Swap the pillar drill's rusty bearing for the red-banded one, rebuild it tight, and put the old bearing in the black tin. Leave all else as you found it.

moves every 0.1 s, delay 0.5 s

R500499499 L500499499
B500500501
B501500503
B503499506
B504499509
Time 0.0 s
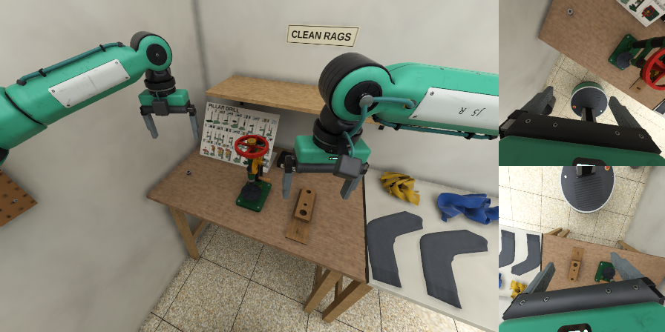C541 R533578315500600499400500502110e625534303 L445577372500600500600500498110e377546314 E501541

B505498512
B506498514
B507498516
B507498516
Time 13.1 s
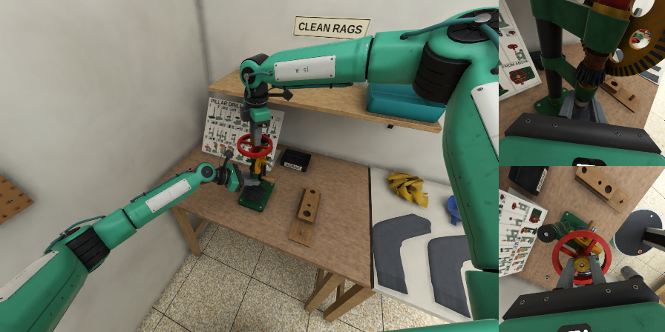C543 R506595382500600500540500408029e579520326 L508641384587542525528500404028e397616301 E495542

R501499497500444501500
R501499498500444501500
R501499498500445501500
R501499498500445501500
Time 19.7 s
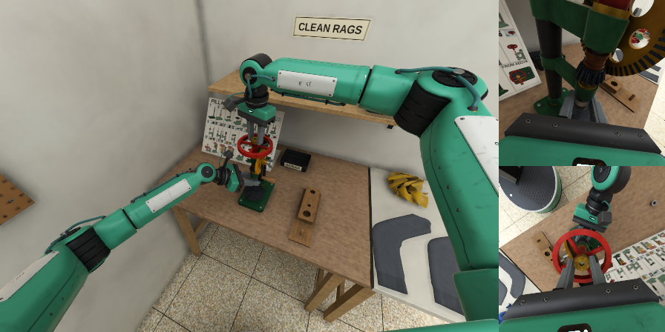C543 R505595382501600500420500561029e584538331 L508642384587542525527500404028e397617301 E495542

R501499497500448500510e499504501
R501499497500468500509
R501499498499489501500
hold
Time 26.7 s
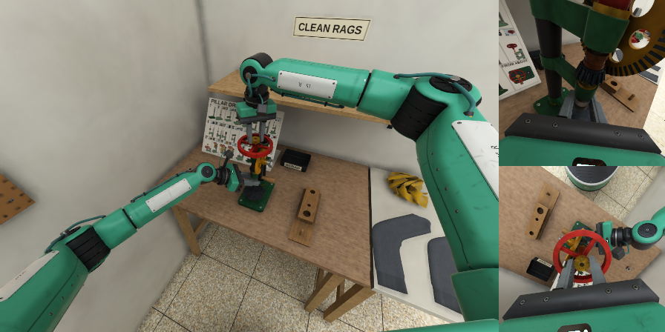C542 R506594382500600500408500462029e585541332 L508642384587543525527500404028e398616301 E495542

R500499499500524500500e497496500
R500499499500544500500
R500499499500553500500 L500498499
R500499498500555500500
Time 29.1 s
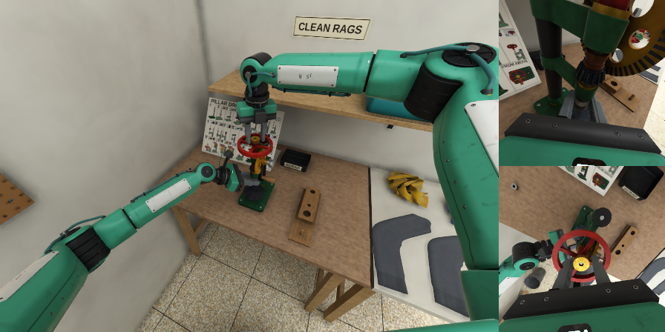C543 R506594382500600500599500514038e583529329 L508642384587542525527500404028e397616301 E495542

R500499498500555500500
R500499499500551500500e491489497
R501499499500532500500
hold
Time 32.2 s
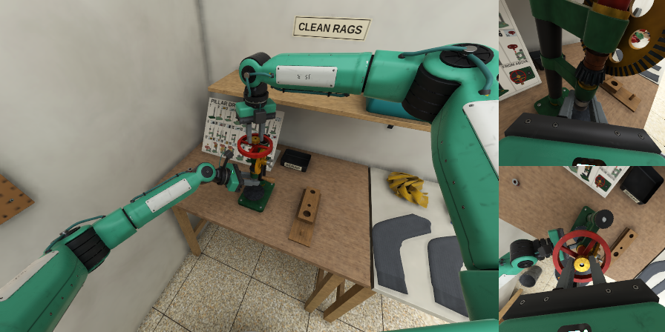C543 R505594382501600500592499540029e582529329 L508642384587542525527500404028e397616301 E495542

R501499498499445500500e498509503
R501499499499445500500
R501499499499445500500
R501499499500445500500
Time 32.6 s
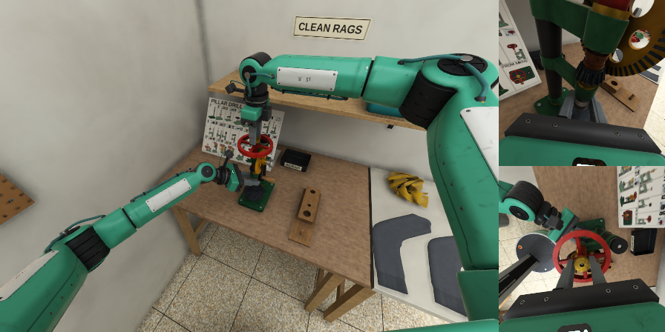C543 R505594382501600500532499595029e583533330 L508642384587543525527500404028e397616301 E495542

R501499499500445500500e498506502
R501499499500445500500
R501499499500445500500
R501499499500445500500
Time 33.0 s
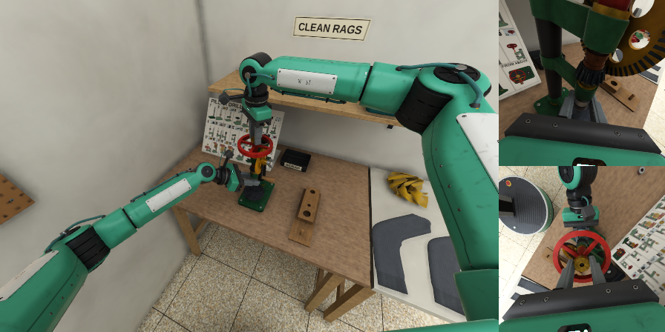C542 R505594382500600500451500587029e584536331 L508642384587543525527500404028e397616302 E495542

R500499499500445500500
R500499499500445500500e498504501
R500498499500448500500
R500496499500467500500
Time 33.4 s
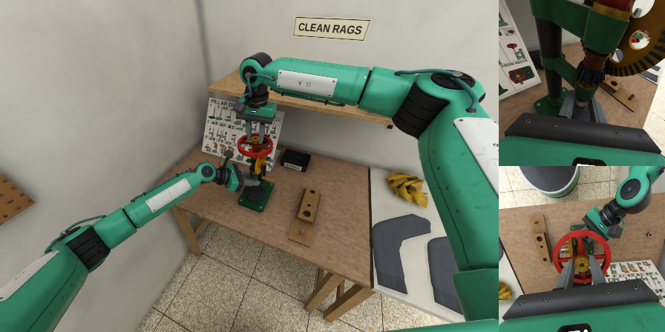C542 R505594382500600500403500523029e584539332 L508642384587543525527500404028e398616302 E495542

R500495499
hold
R500497498
hold
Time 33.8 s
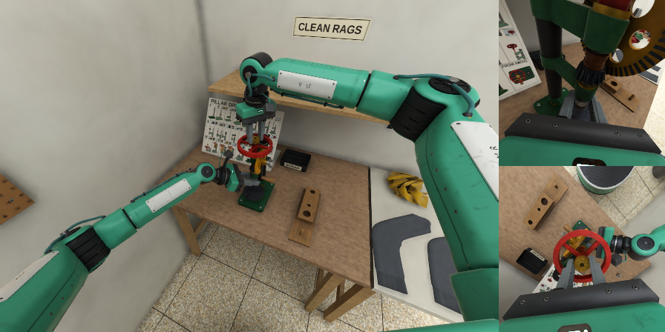C543 R505594382500600500412500453029e585542332 L508642384587542525527500404028e397617301 E495542

hold
L500499499500500500522
hold
hold
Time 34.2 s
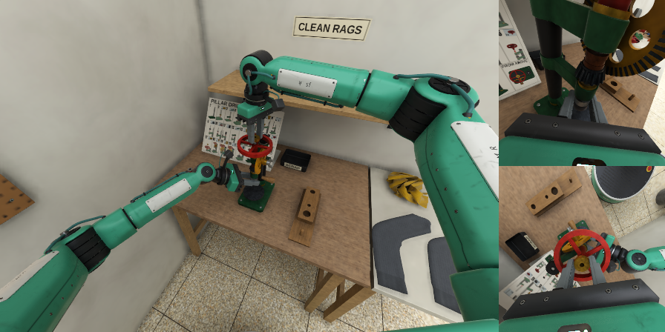C543 R505593382500600500429500429029e584542332 L508642384587542525527500404028e397616301 E495542

L500499498
R500498499 L499498498
R500491499 L492495497
R501484498 L484492495
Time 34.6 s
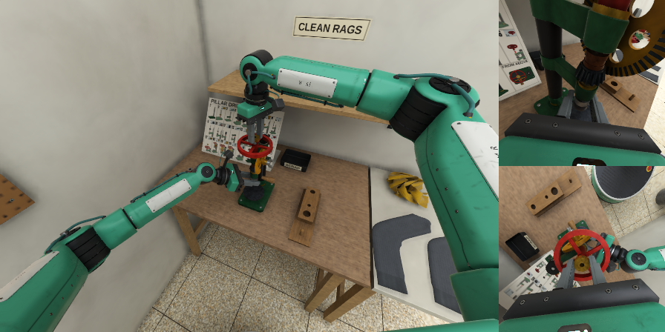C542 R505593382500600500429500430029e585542332 L508642384587542525527500404042e397617301 E495542

R506483493500501500500 L479490493e482494494
R513486487500503500500 L476490494497498500500
R525489478500506500500 L471494503489492499500
R536492469500509500500 L467501512481485497500
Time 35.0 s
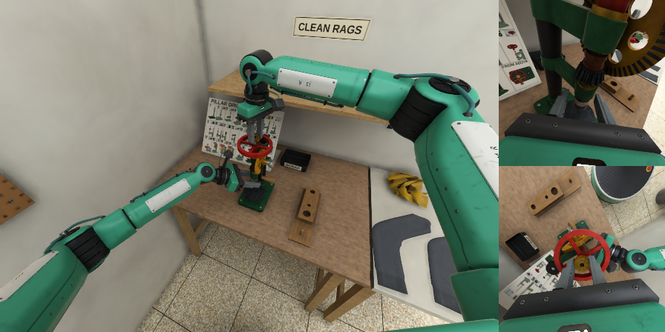C542 R505592382500600500429500430029e584542332 L507641384587542525527500404050e397616301 E495542

R541496464500511500500 L462506519472478495500
R542501463500513500500e545500479 L458508523466472493500e485482501
R541507464499514500500e544502477 L460507523464468491500
R539513465499516500500 L464508521464466490500
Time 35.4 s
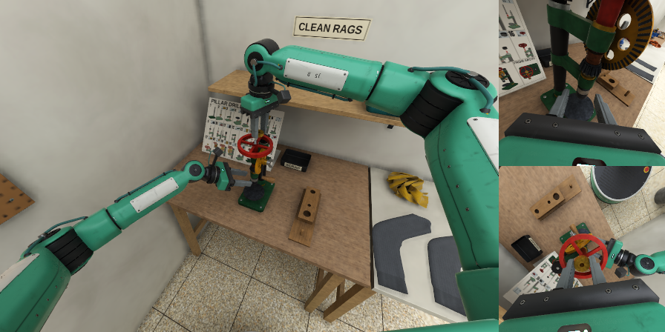C542 R509586378500600500427500432029e588539330 L497637382587543526530496405050e390614299 E495542

R536519467499518500500 L469508519464465489500
R533525470499518500500 L472507517465464488500
R529529475499519500500 L474507517467463486500
R524531479500519500500 L475508516469463485500
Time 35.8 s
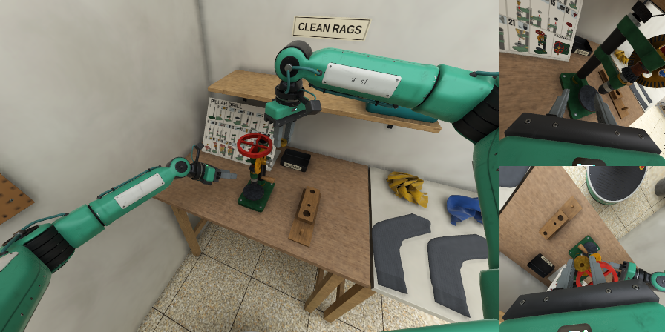C542 R526585363500600501416500446029e607538322 L480640392579550536559455432050e382608298 E495542

R520533481500519499500 L475508516470462485500e503489508
R518534483500518499500 L476507516471461484500e505490509
R516535485500518500500 L476508516473460483500e507495508
R516536485500519500500 L477509517474460482500e509498508
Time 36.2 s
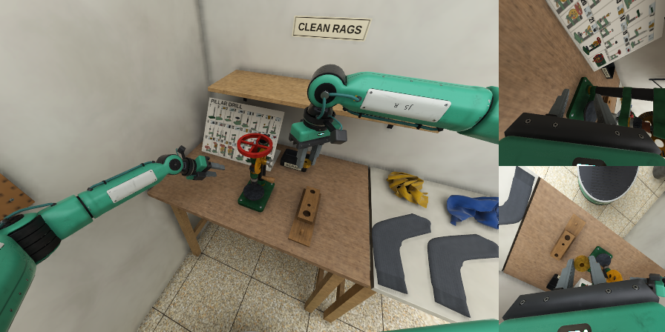C542 R541595350500600500405500470029e625542311 L467644400566559546566425501050e377600299 E495542

R515536486500519500500 L476510518475459482500
R515538486500518500500e510514489 L474510519477458482500
R516541485500518500500e512515487 L471511521479458481500
R518543484500518500500e512517486 L468513524480457481500
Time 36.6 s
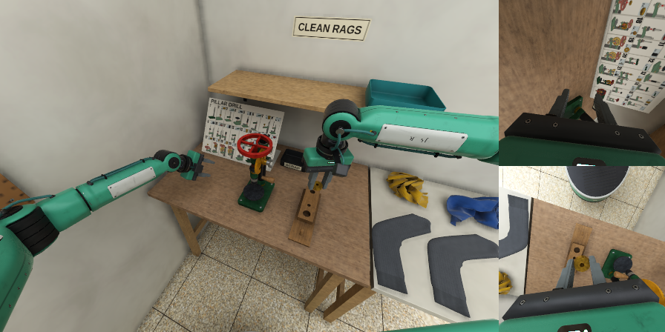C542 R550610342500600500400500498029e634549304 L456648408552568552528429565050e378595302 E495542

R519545482500517500500e512517484 L465514527481458482500
R520546482500516500500 L464513527484461484500
R521546482500515500500 L469510521489470488500
R520544481501513500500 L479506513493481493500
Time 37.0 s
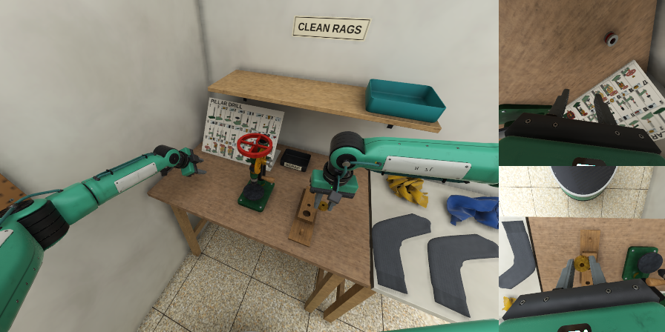C542 R557627336500600500404500526029e639555298 L445652417538575554463459583050e382595305 E495542

R519543481501511500500 L489502506497491497500
R517540483500509500500 L496500501
R511532490500506500500
R504523496e497505505
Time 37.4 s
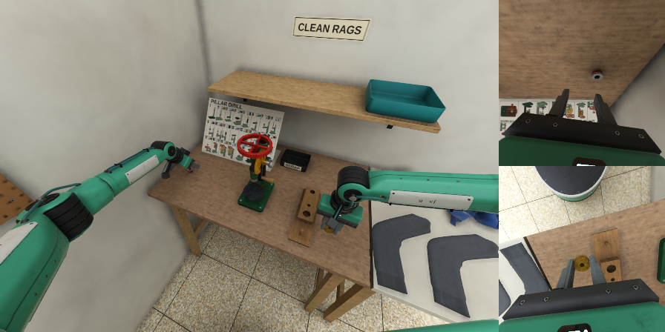C542 R565648328500600499414501550029e644563290 L430659429526581553415494552050e391596311 E495542

R500517498
R499512500
R499507499
L500498498
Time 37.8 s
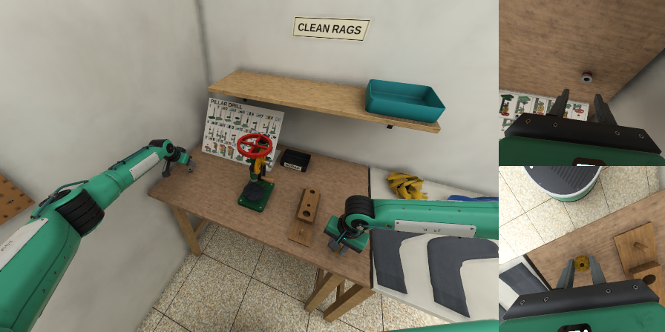C542 R573667321500600500423500563029e648570284 L425660432523582552409500541050e397596314 E495542

hold
hold
hold
hold
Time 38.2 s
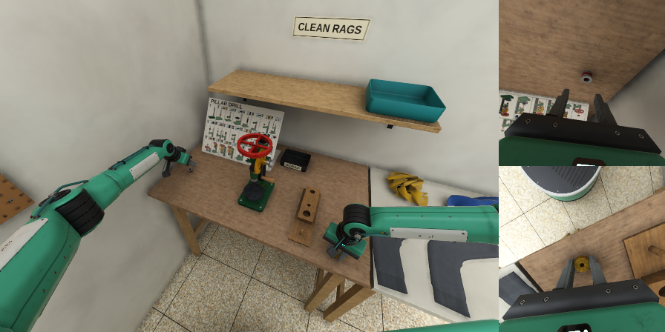C542 R574673321500600500423500564029e647572285 L426660432523582552409500541050e397596313 E495542

hold
L499499498
hold
L499499499
hold
R500502499500501500513
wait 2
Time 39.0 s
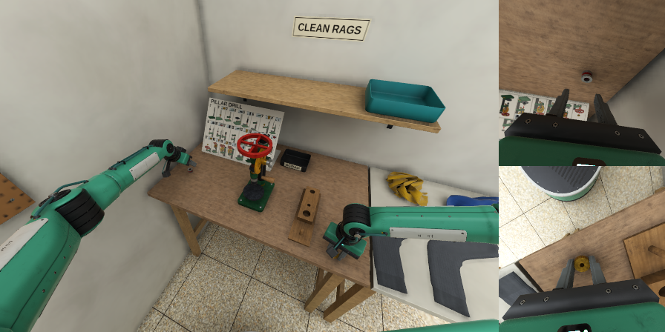C542 R574673321500600500423500564029e647573286 L426660432523582552409500541050e397596314 E495542

R499499499
R499497499 L499499498
R499490499 L498505499
R499481500 L497512500
R494471504500504500500 L498517500
